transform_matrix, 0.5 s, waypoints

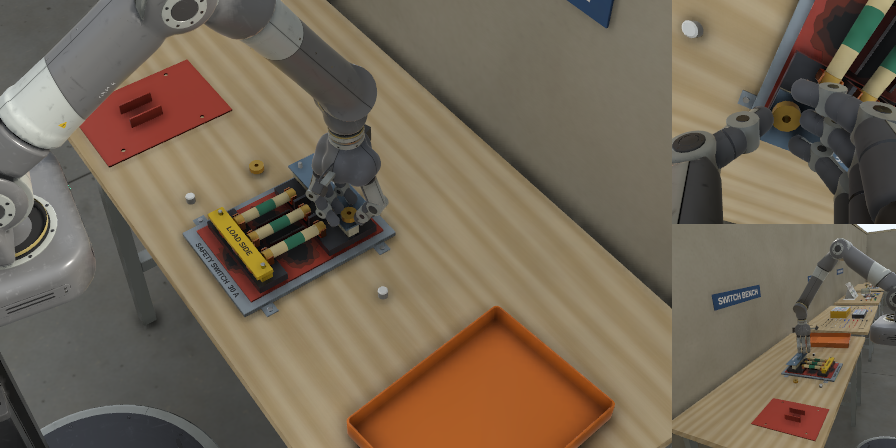R 610 7 956, 0 0 -100, -53 85 -1, 24, tips 0 -22 175, 30 15 177, 0 25 178, -30 16 176. Base. Camera 136 -1093 2293, 25 61 -75, 91 -42 -4
matrix: -0.847 -0.532 0.004 0.610 -0.532 0.847 -0.005 0.007 -0.001 -0.006 -1.000 0.956; gripper: 0.024; thumb: 0.000 -0.022 0.175; index: 0.030 0.015 0.177; middle: 0.000 0.025 0.178; ring: -0.030 0.016 0.176
base: 0.000 0.000 0.000

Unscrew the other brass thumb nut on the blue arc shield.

matrix: -0.802 -0.597 -0.001 0.610 -0.597 0.802 0.000 0.007 0.000 0.001 -1.000 0.958; gripper: 0.030; thumb: 0.000 -0.026 0.176; index: 0.030 0.018 0.177; middle: 0.000 0.029 0.179; ring: -0.030 0.020 0.176
